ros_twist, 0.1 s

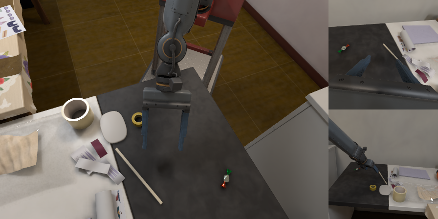R 838 118 89, 67 23 -70, 35 -94 3, 95. Camera 1018 157 634, -47 -13 -87, -37 93 6

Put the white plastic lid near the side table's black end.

twist: {linear: {x: 0.000, y: -0.235, z: 0.009}, angular: {x: -0.01, y: 0.16, z: 0.35}}
gripper: {position: 0.095}
